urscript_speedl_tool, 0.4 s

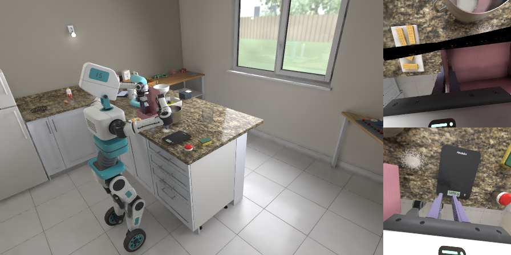R -261 847 1705, 5 100 -5, 68 -7 -73, 30. L -495 809 1961, -3 100 4, 68 5 -73, 9. Base. Camera 975, -2 45 89, 100 5 0

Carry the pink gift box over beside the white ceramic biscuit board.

speedl(in_tool([0.000, 0.000, 0.000, 0.00, 0.00, 0.00]), a=5) # right
rq_move(195) # right
speedl(in_tool([-0.001, 0.010, 0.244, 0.00, 0.00, 0.00]), a=5) # left
rq_move(239) # left
set_base([0.000, 0.000, 0.000])
